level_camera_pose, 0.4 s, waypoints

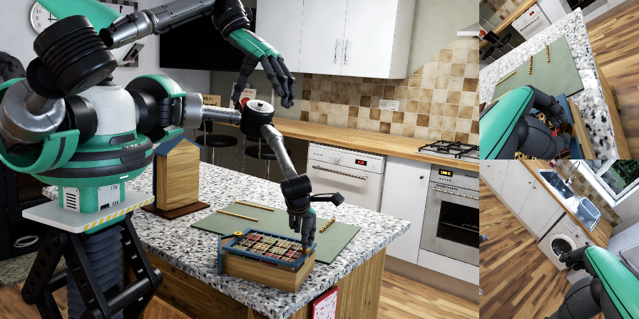R 48 82 899, 0 100 0, 89 0 -46, 96, tips 15 -12 123, 21 106 124, 4 106 125, -13 107 122, -28 104 102. L 206 498 1142, 3 100 2, -33 3 -94, 14, tips 15 -33 124, 24 -61 125, 6 -62 126, -10 -40 66, -22 -39 60. Base. Camera 608, 1 23 97, 100 -5 0
R512521475500600500589500454096t500500500i500500500m500500500r500500500l500500500 L551624535503600502467503406014t500500500i500500500m500500500r500500500l500500500 B500500500

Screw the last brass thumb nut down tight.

L551626535503600503515502401014r500499500
